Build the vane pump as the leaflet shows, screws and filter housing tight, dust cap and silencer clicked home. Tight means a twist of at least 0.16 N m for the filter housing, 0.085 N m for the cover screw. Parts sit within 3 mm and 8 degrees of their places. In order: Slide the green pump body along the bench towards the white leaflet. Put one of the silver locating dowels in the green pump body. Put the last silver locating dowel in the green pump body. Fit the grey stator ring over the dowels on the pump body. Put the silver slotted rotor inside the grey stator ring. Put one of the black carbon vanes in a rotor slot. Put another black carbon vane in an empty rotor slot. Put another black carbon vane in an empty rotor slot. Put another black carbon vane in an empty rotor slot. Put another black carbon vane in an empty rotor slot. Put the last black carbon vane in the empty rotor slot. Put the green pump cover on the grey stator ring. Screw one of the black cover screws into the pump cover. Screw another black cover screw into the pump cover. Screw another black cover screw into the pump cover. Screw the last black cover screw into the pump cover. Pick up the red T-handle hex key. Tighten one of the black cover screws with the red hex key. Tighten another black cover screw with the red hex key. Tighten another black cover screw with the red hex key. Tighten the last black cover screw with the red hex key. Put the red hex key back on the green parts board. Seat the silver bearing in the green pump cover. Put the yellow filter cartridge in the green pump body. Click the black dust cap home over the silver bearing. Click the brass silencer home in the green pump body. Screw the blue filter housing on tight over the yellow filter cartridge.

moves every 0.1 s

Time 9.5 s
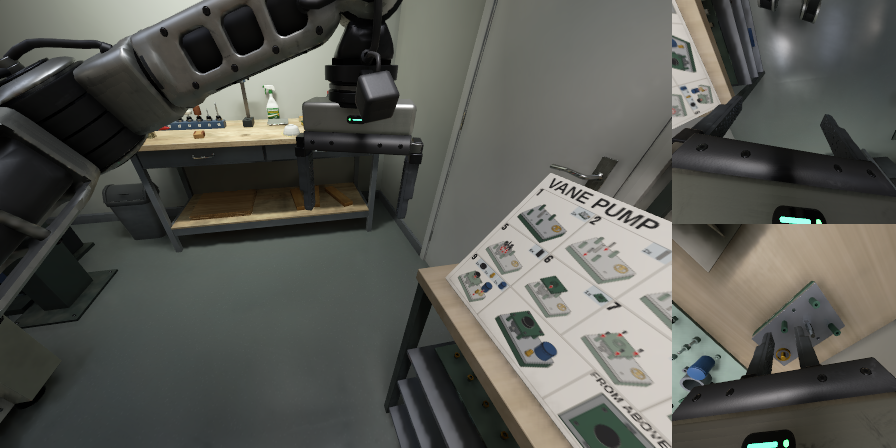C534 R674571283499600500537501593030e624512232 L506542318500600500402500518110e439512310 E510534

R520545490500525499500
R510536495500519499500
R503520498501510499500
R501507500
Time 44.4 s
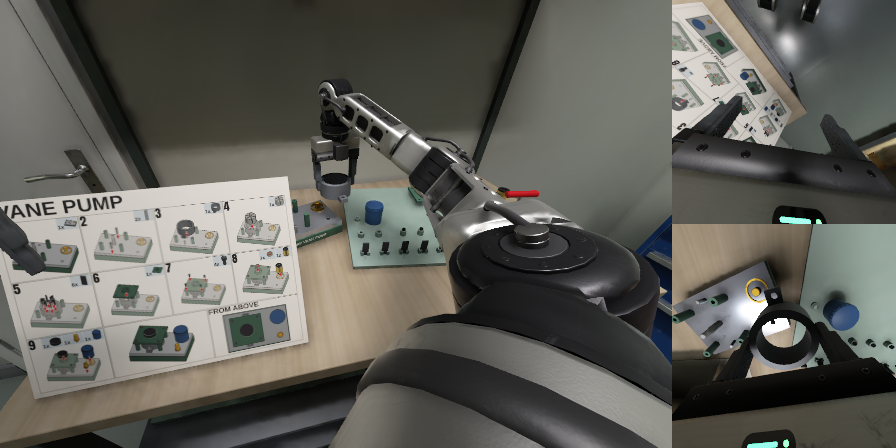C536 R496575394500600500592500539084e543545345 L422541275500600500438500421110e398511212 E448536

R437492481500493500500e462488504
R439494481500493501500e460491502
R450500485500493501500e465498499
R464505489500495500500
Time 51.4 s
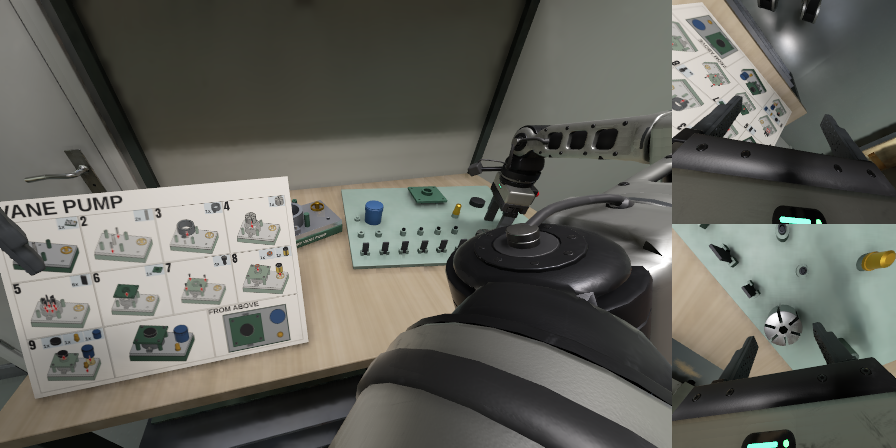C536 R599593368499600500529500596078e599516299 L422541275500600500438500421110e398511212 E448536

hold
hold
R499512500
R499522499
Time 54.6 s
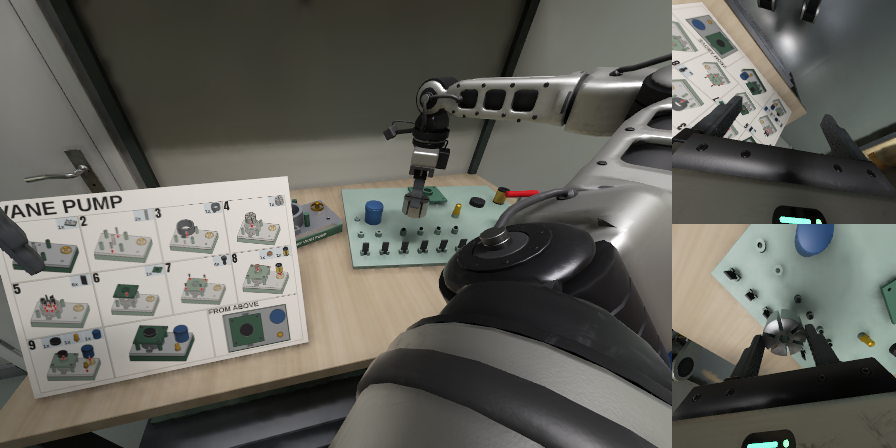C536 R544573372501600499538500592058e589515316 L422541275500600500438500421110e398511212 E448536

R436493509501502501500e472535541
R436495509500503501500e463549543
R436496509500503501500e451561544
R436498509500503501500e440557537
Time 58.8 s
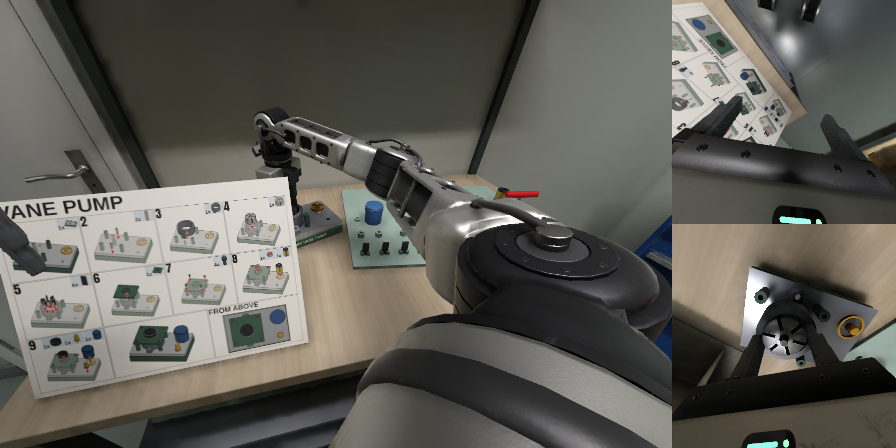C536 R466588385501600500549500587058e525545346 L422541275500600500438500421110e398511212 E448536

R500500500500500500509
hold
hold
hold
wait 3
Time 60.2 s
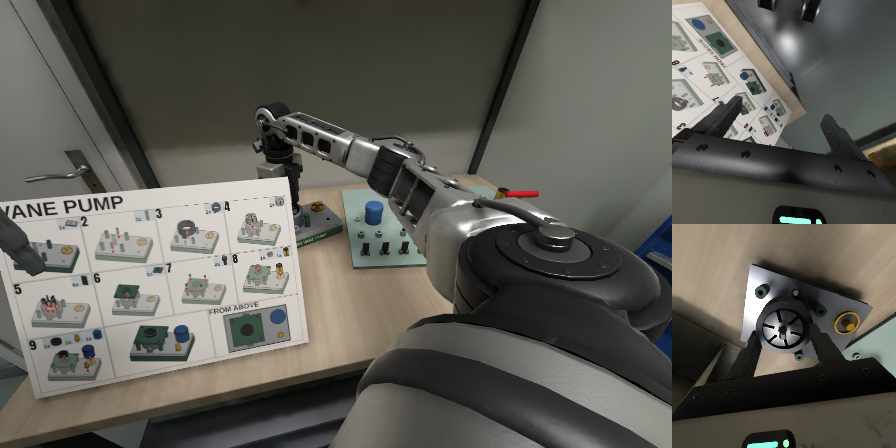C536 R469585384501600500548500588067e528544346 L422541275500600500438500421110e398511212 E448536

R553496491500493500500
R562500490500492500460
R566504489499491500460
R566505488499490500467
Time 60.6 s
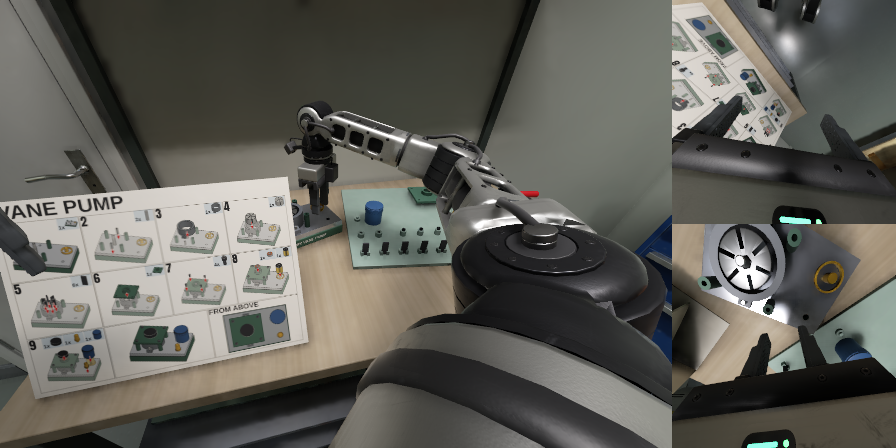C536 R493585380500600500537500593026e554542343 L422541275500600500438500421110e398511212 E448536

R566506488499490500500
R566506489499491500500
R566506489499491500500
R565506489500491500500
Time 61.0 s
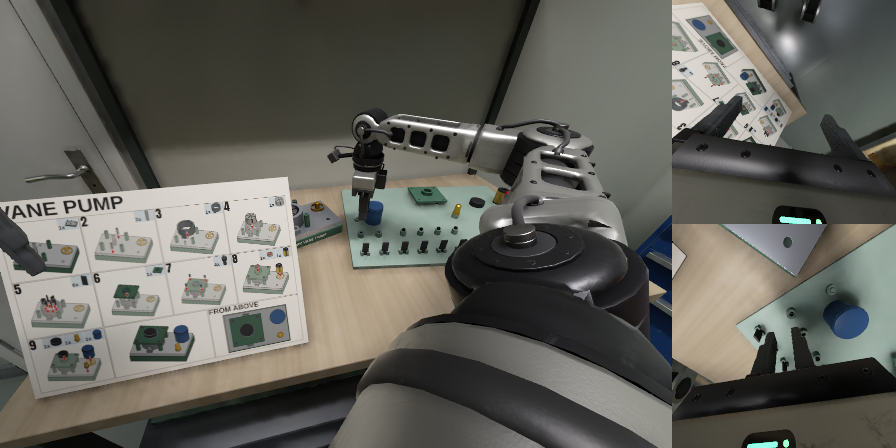C536 R521587375500600500524500597022e578532331 L422541275500600500438500421110e398511212 E448536

R565506489500491500500e538472461
R566506488499491500500e532478461
R565506489499491500500e527480461
R565506489500490500500e522483463
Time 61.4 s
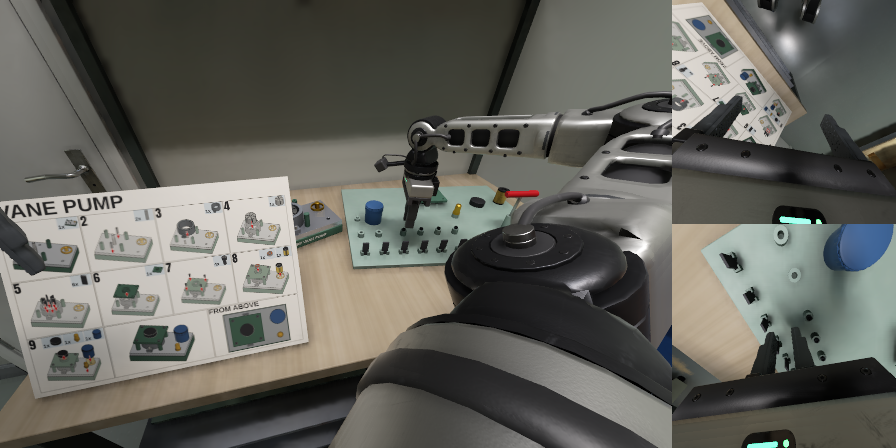C536 R549590370500600500511500599022e592521314 L422541275500600500438500421110e398511212 E448536

R566506489500490500500e519488464
R564506489500491500500e515492468
R554505491500492500500e511496475
R542504493500494499500
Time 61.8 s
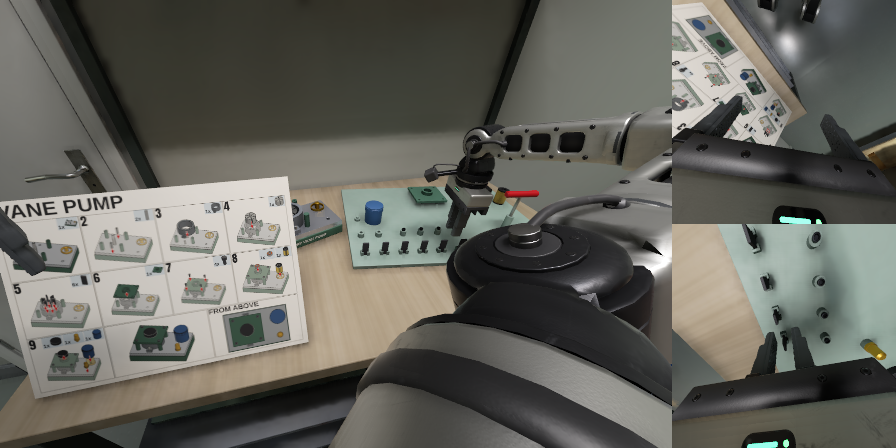C536 R575592366499600500497500600022e598518300 L422541275500600500438500421110e398511212 E448536

R523502496
R508501499
R501500500500500500500
hold
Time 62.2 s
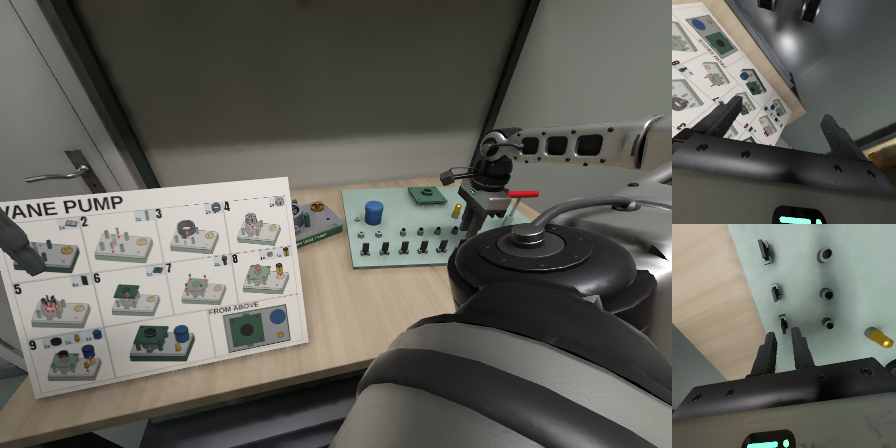C536 R581593365500600500495500600022e599517298 L422541275500600500438500421110e398511212 E448536

hold
hold
R499511500500499500500
R499521500
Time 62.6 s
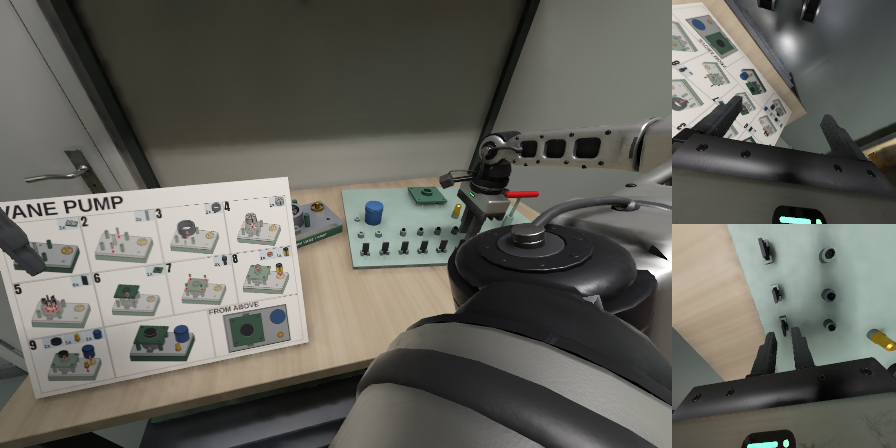C536 R581596365500600500494500600022e599518298 L422541275500600500438500421110e398511212 E448536

R500517500
R500506500
hold
R499500500500500500478
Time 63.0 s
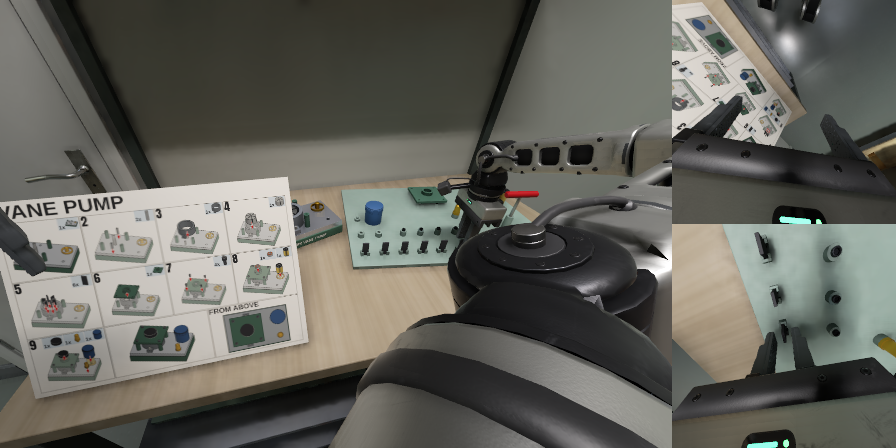C536 R581599365500600500494500600021e599518300 L422541275500600500438500421110e398511212 E448536

hold
R500500500
hold
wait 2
R500485500
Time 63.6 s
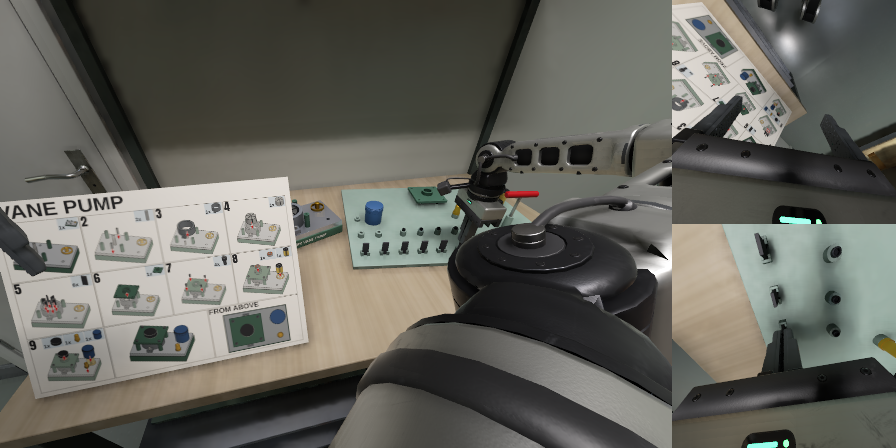C536 R581599365500600500494500600003e599518300 L422541275500600500438500421110e398511212 E448536

R497471501
R483468502500497500500
R466472505500495500500e496499509
R451475508499493500500e492502519
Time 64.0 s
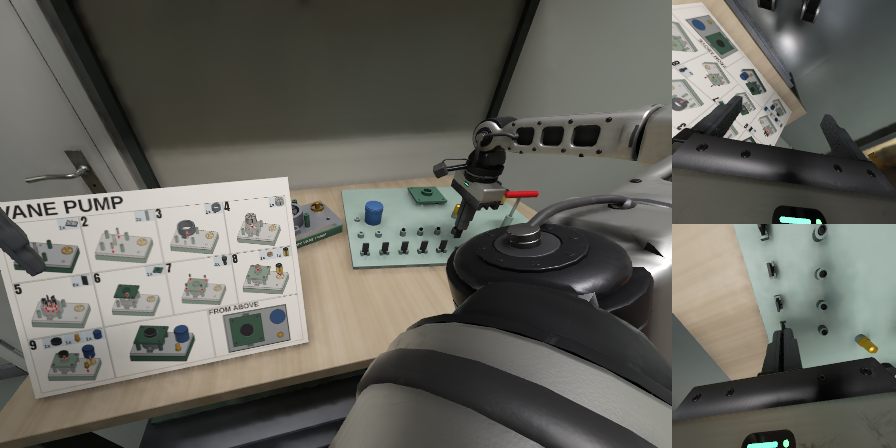C536 R574587366500600500490500600003e598516300 L422541275500600500438500421110e398511212 E448536

R443477509499493500500e489505526
R439481509500492500500e485508532
R438484510500492500500e481512536
R437488511500493500500e476518540
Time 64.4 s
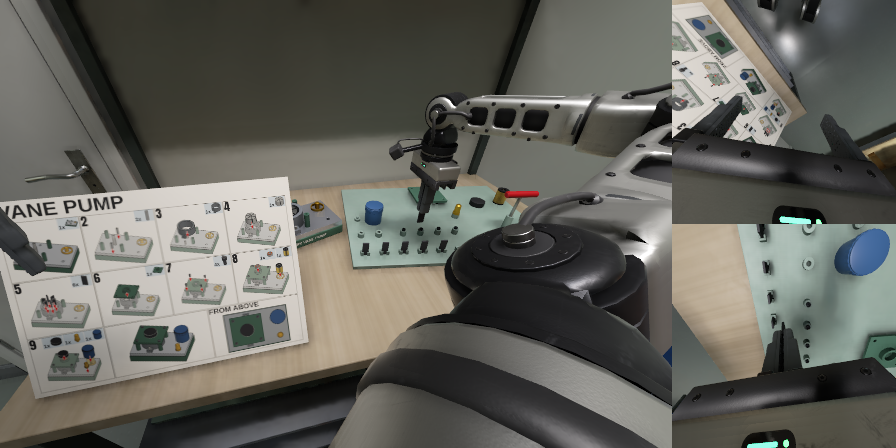C536 R549578370500600500479500598003e592519313 L422541275500600500438500421110e398511212 E448536

R437492513500493500500e471524542
R436496513500492501500e465530543
R436498513500492501500
R436499514501492500500
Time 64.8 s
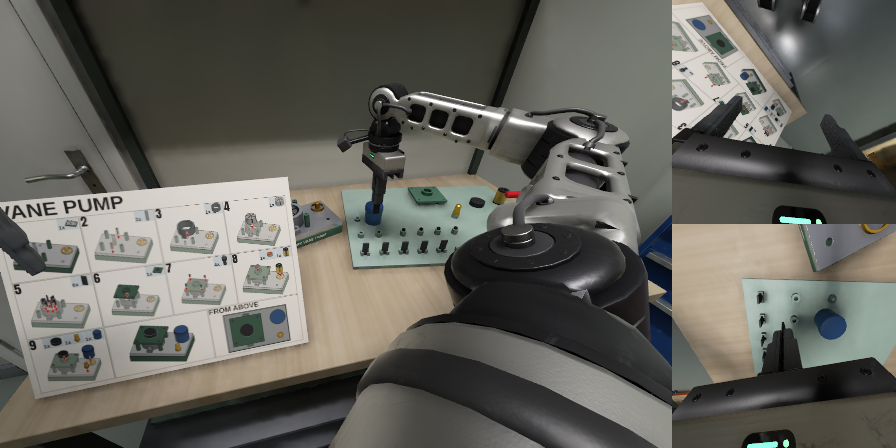C536 R522576375500600499468501595003e577532331 L422541275500600500438500421110e398511212 E448536

R437501514501492500500
R436502514500493500500
R436503515500493500500
R436504515501492500500
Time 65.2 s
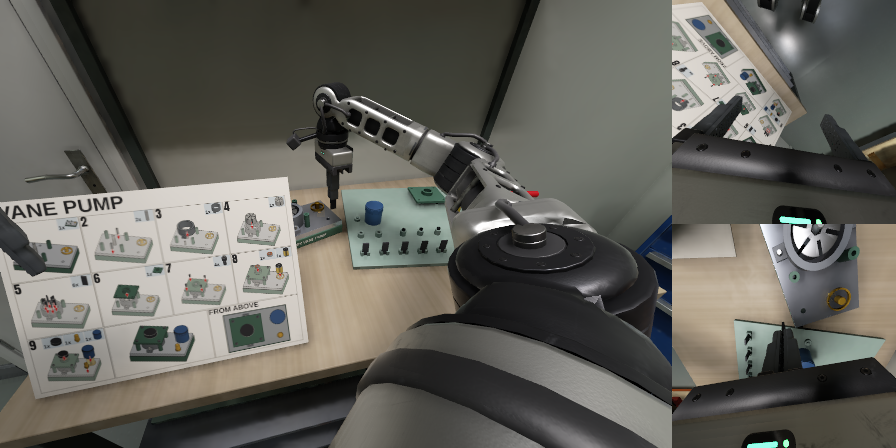C536 R495576382500600499458501591003e551543343 L422541275500600500438500421110e398511212 E448536

R438505514501492500500
R448505512501493501500
R460504510501495501500
R478502506
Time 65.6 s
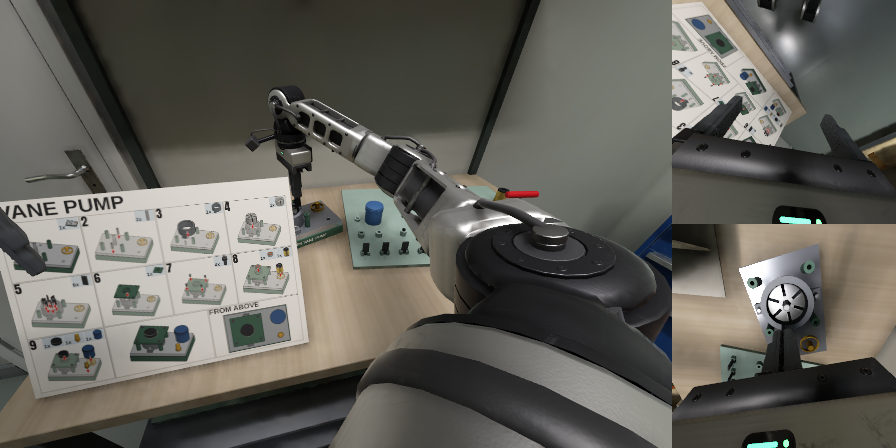C536 R473578387500600499450501587003e528544346 L422541275500600500438500421110e398511212 E448536

R493501503501499500500
hold
hold
R500500500
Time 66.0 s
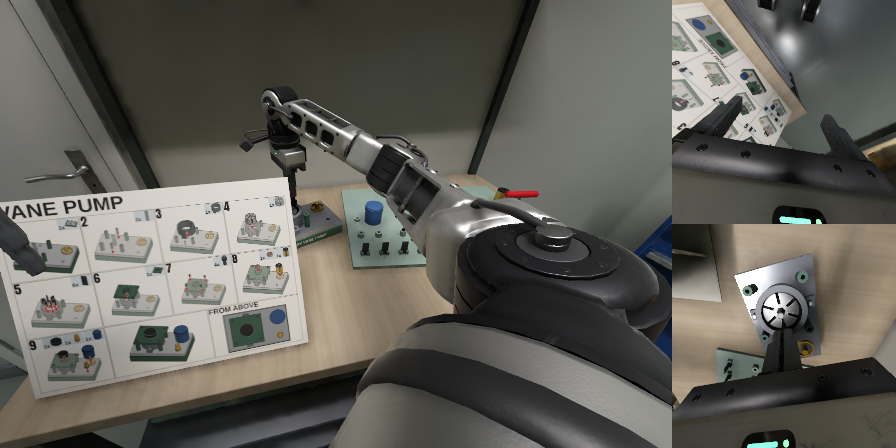C536 R471578387500600500449500586003e526544346 L422541275500600500438500421110e398511212 E448536

hold
hold
R500503500
R500506500
R500508500
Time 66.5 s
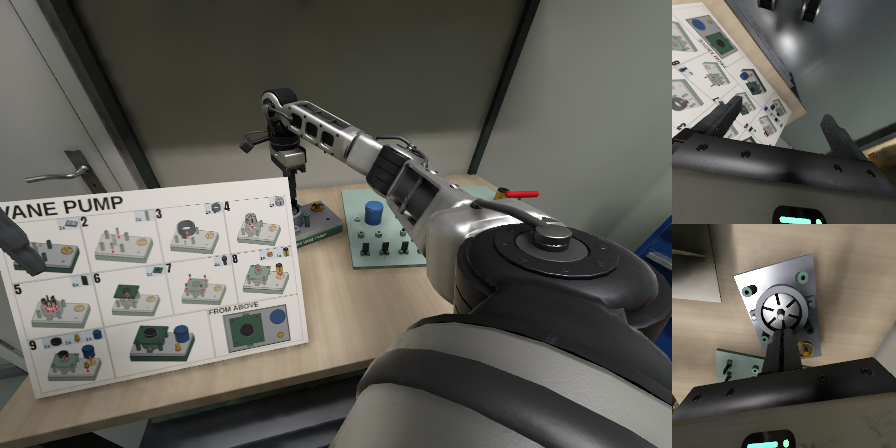C536 R471580387500600500449500586003e526544346 L422541275500600500438500421110e398511212 E448536

R500507500
R500504500
hold
R500500500
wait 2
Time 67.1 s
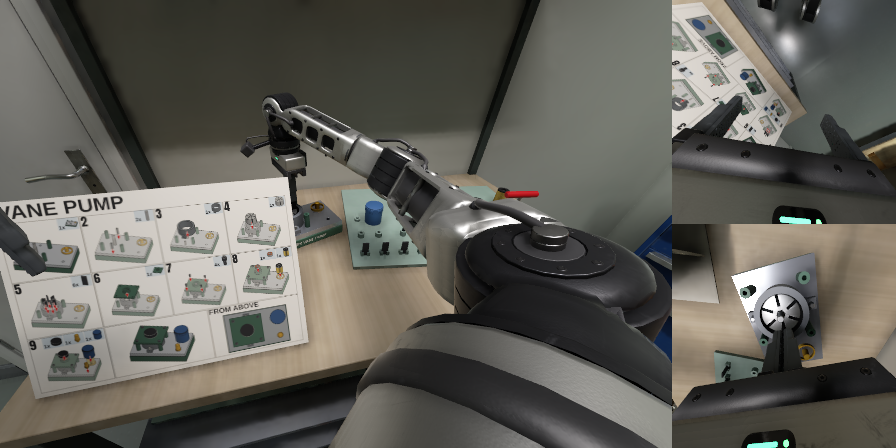C536 R471581387500600500449500586003e527545346 L422541275500600500438500421110e398511212 E448536

R500507500
R500515500
R500518500
R500515500
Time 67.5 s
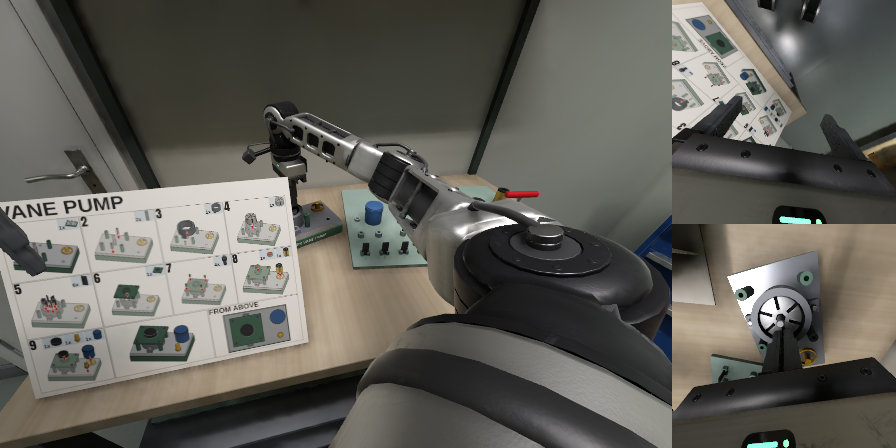C536 R471586387500600500449500586003e527547346 L422541275500600500438500421110e398511212 E448536

R500509500
R500503500500500501515
R500500500500500501511
R500500500500500500500
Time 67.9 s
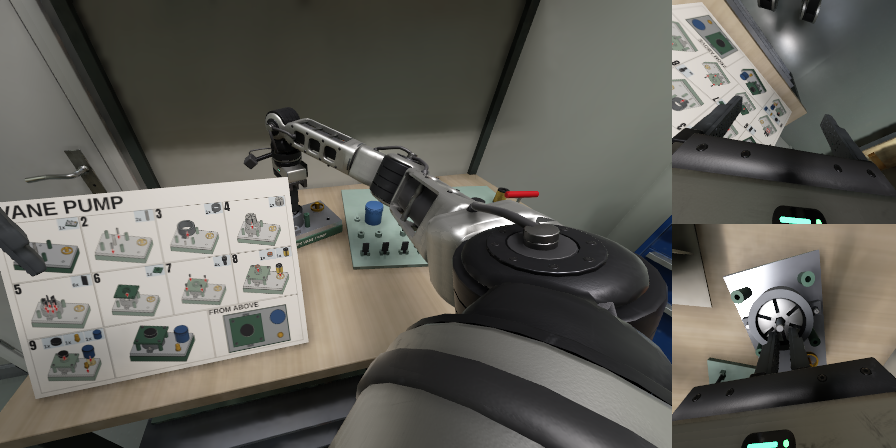C536 R471589387499600500449500586014e528548345 L422541275500600500438500421110e398511212 E448536

R500500500
hold
hold
R500494500
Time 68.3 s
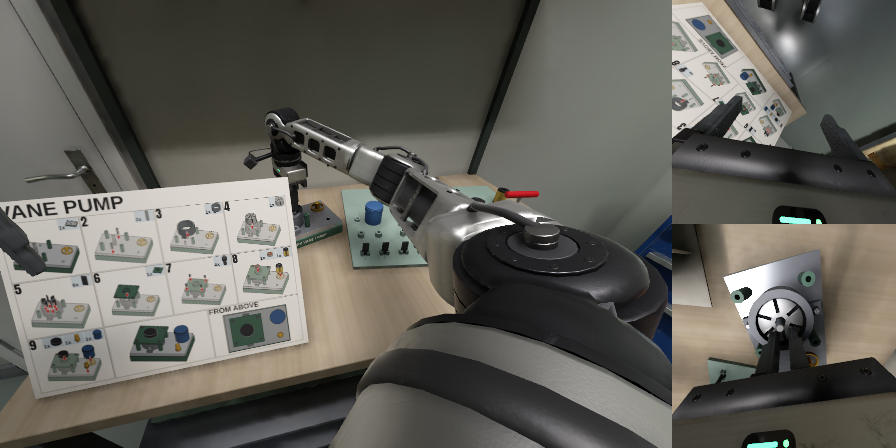C536 R471588387500600500449500586014e528548345 L422541275500600500438500421110e398511212 E448536

R503489499
R517488496500502500500
R535492492500505500500
R551497489500508500500
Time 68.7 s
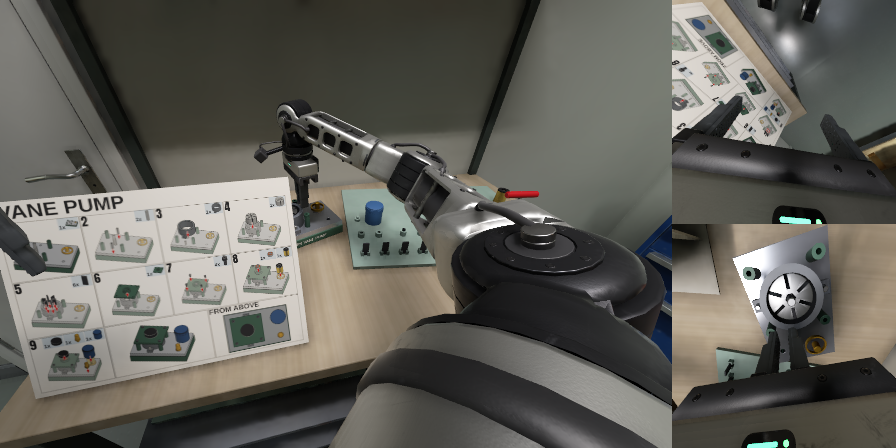C536 R481584385500600500453500588014e536547346 L422541275500600500438500421110e398511212 E448536

R560502486500509500508
R563505485499509500500
R564506485499509500500
R564506485499509500500
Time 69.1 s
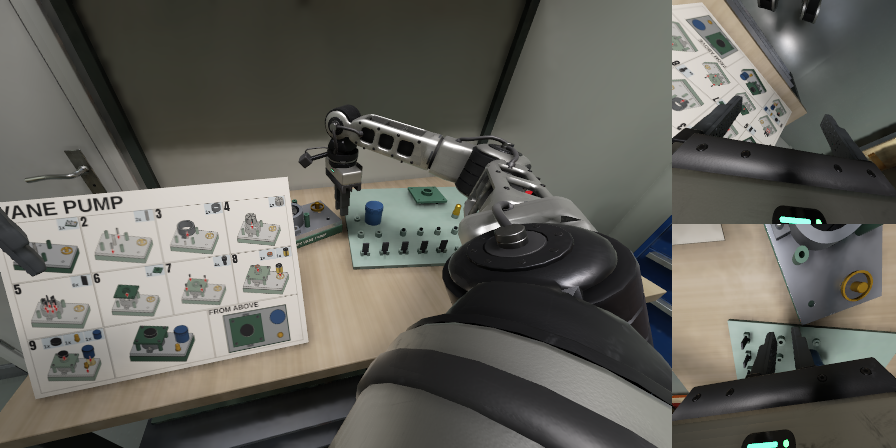C536 R507586379500600500465499594022e563542339 L422541275500600500438500421110e398511212 E448536

R564506485499509500500
R564507485499509500500
R564507485499509500500e539459462
R563507485500509500500
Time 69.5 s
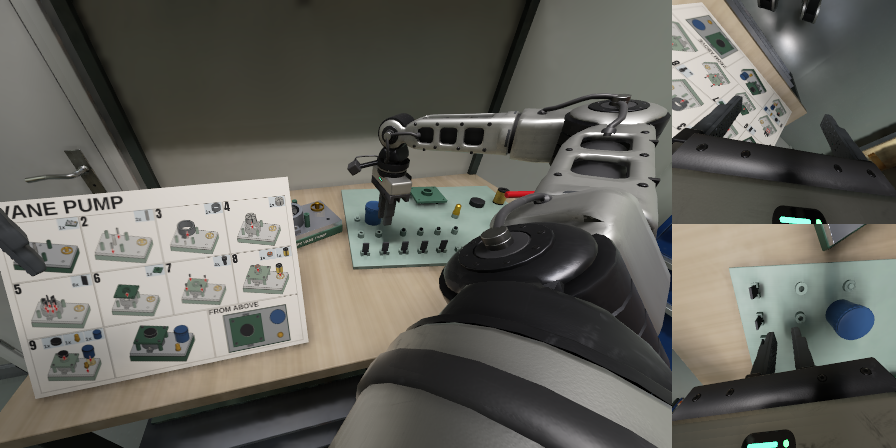C536 R534589372500600500478500598022e584524325 L422541275500600500438500421110e398511212 E448536

R563507485500509500500
R564507485499509499500
R562507486499508500500
R553506488500507500500
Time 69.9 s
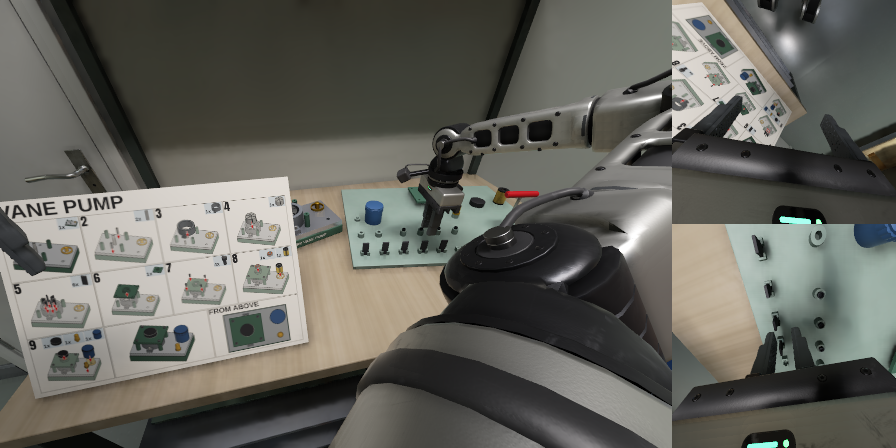C536 R560592366499600500491500600022e593512309 L422541275500600500438500421110e398511212 E448536

R540504490500506500500
R522502495
R508501498500501499500
hold
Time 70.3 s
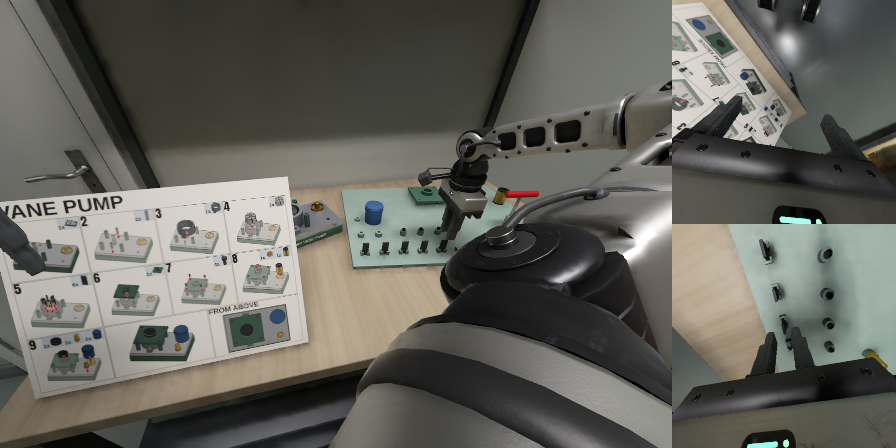C536 R569593364500600500495500600022e595510303 L422541275500600500438500421110e398511212 E448536

R499500500
hold
hold
hold
Re504508498
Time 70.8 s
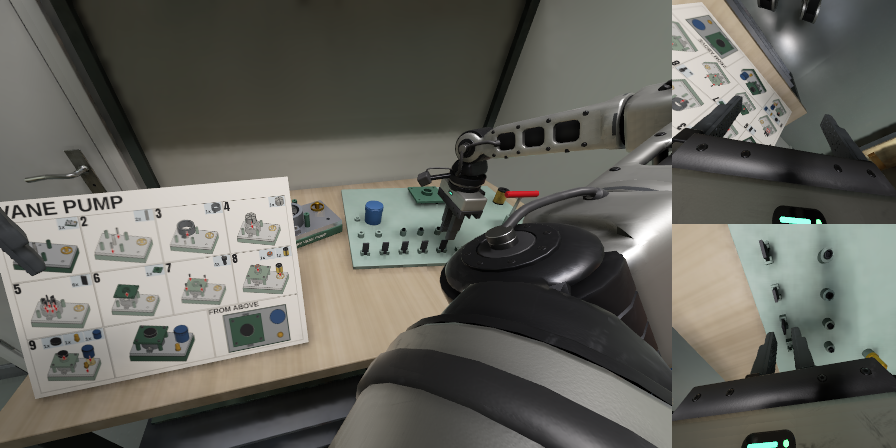C536 R568593364500600500495500600022e595510303 L422541275500600500438500421110e398511212 E448536

Re507516497
Re508520497
Re508520496
Re507521497
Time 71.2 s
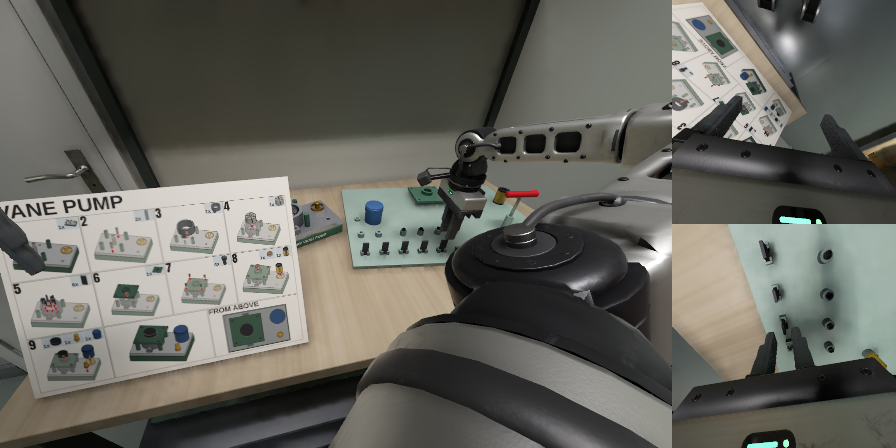C536 R568593364500600500495500600022e598517302 L422541275500600500438500421110e398511212 E448536

Re506523498
Re505522498
Re504521498
Re503517498
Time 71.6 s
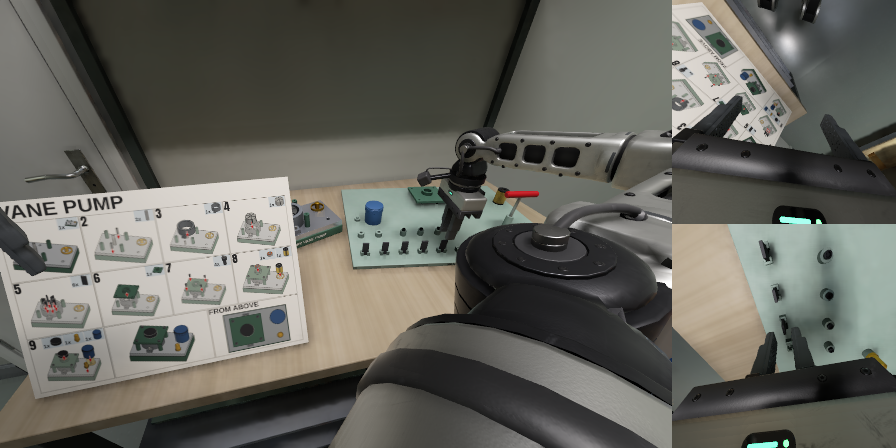C536 R568593364500600500495500600022e600526300 L422541275500600500438500421110e398511212 E448536

hold
hold
R500512500
R500521500
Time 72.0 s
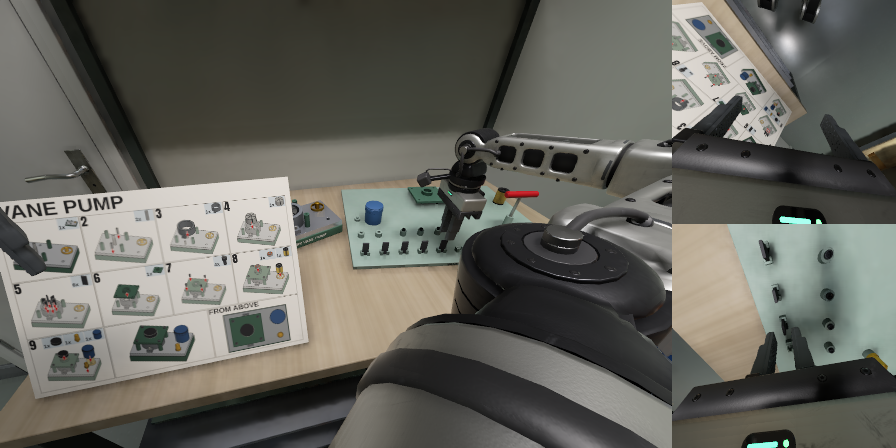C536 R568595364500600500495500600022e600528301 L422541275500600500438500421110e398511212 E448536

R501516500
hold
R500500500
R500500500500500500478
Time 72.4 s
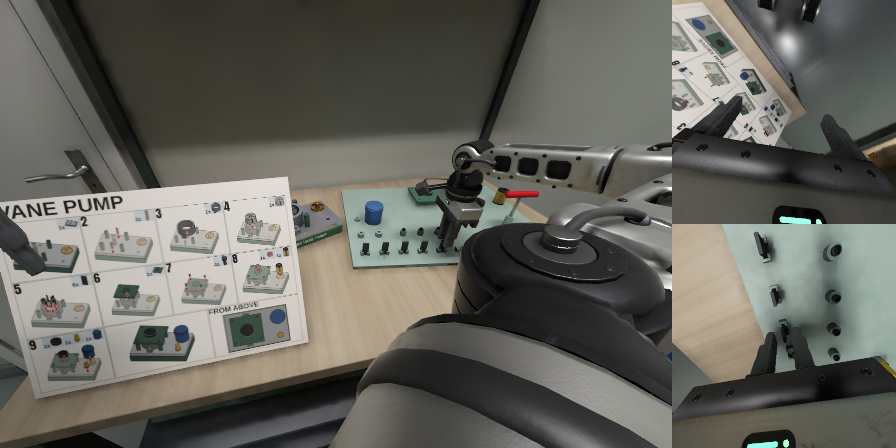C536 R569599364500600500495500600022e600529301 L422541275500600500438500421110e398511212 E448536

hold
hold
hold
hold
hold
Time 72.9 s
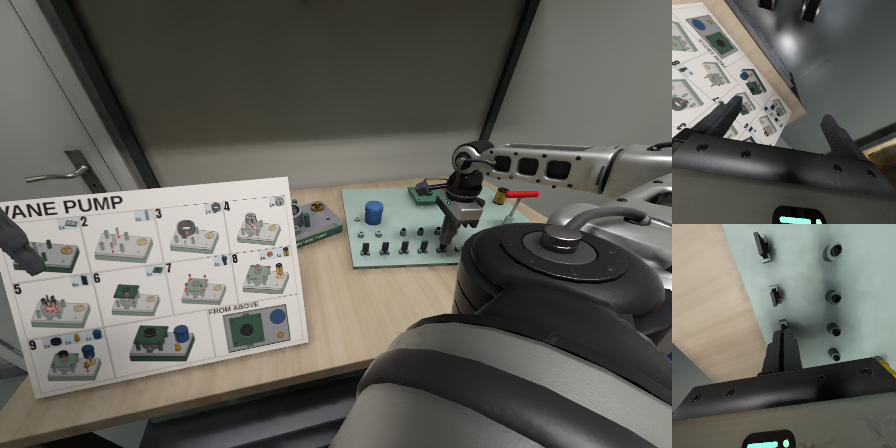C536 R569599364500600500495500600003e600529301 L422541275500600500438500421110e398511212 E448536

R500486500
R497471500500498500500e501499497
R484467502500492500500e498502505
R469471506500484500500
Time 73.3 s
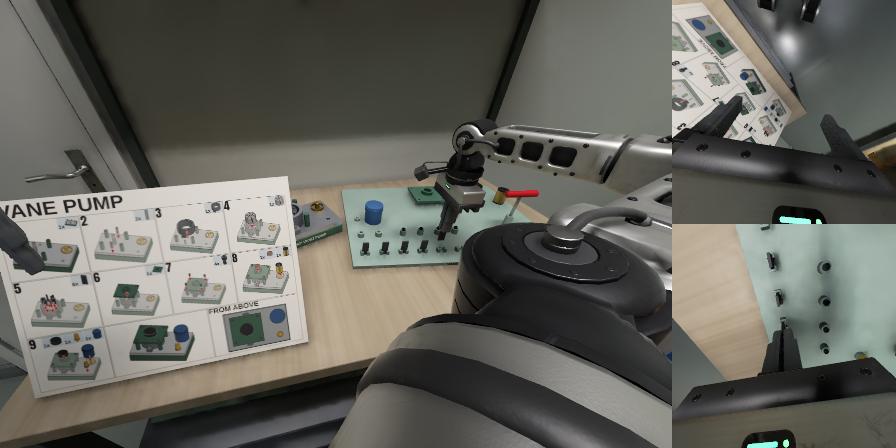C536 R564588365500600500487500599003e600529301 L422541275500600500438500421110e398511213 E448536

R455475509500479500500
R447477510499476500500
R443480511500475500500
R442484512500476500500
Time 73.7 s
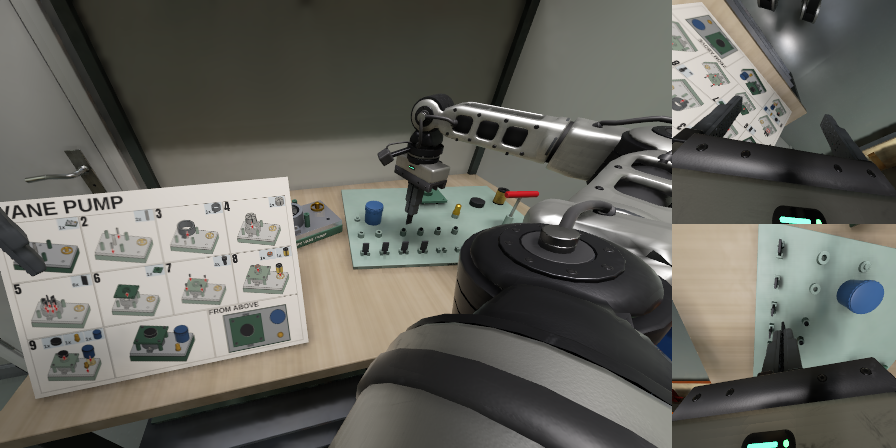C536 R542579369500600500453500589003e593529315 L422541275500600500438500421110e398511212 E448536

R442489513500476500500
R441492514500475500500
R440496515500475501500
R440498516500476501500
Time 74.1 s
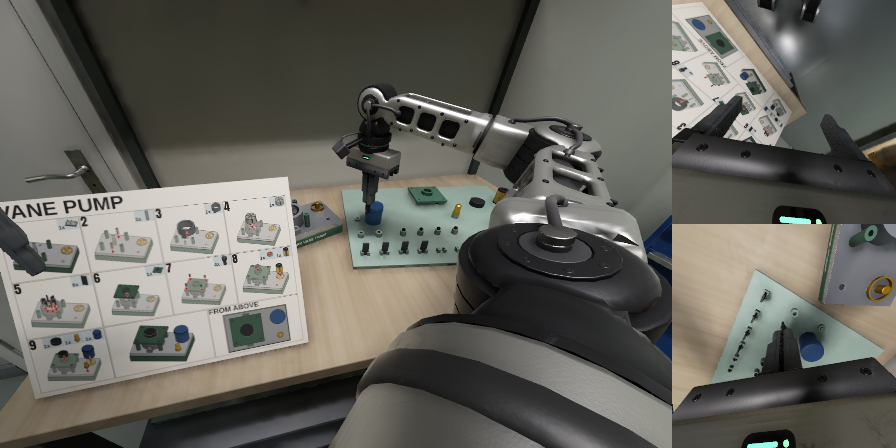C536 R517576375500600499425500566003e576533332 L422541275500600500438500421110e398511212 E448536

R441500516501476500500
R441501516501475500500e447506526 Le500500499
R441502517501475500500
R441502518501476500500
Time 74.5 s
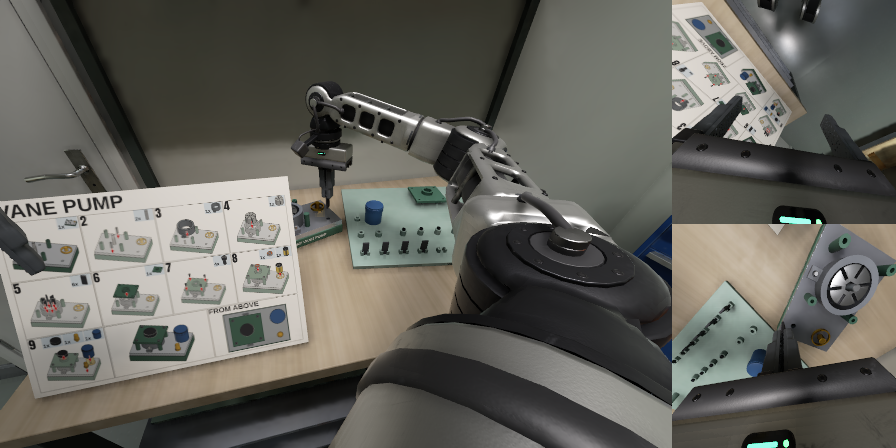C536 R492576382500600499406501535003e554536343 L422541275500600500438500421110e398511212 E448536

R441504517500476500500
R442504517501476501500
R452504515501480501500
R464504512501485501500
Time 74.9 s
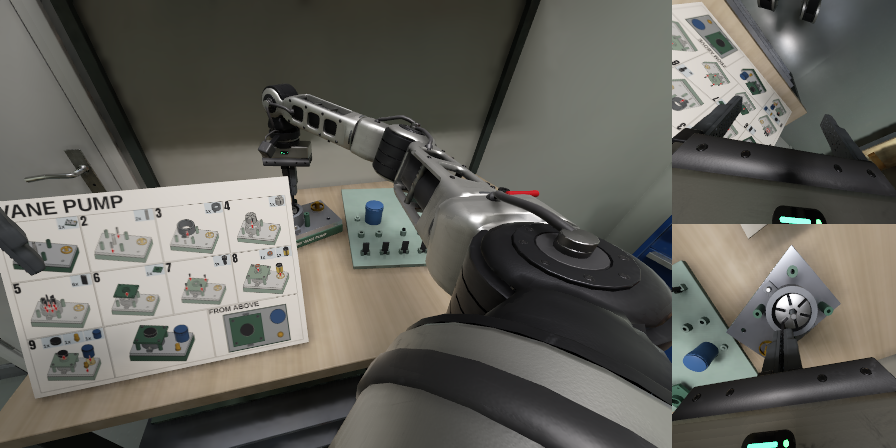C536 R469578389500600499400500504003e528536347 L422541275500600500438500421110e398511212 E448536

R481502507501492500500
R494501503501497500500
hold
hold
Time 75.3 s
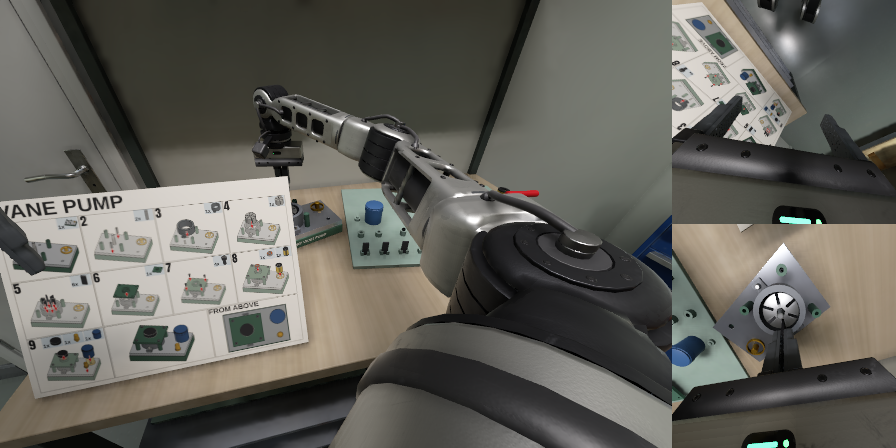C536 R466578390500600500400500499003e522536346 L422541275500600500438500421110e398511212 E448536

hold
hold
R501503501
R501506501
R500507501
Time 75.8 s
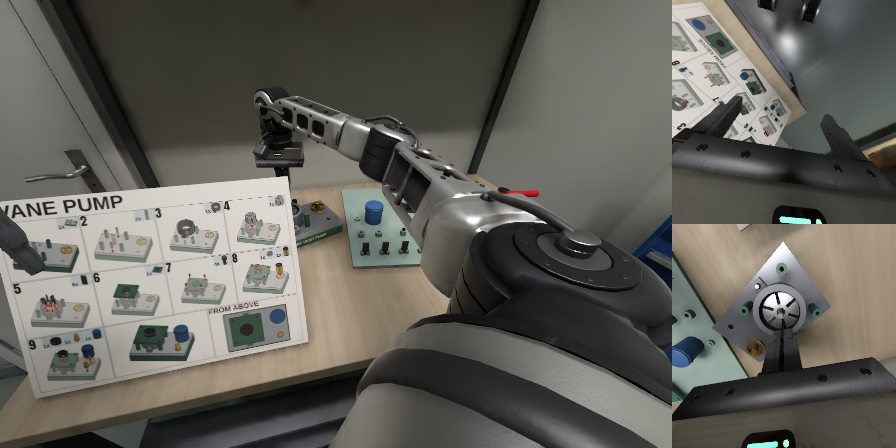C536 R466579390500600500400500499003e522536346 L422541275500600500438500421110e398511212 E448536

R500507500
hold
hold
hold
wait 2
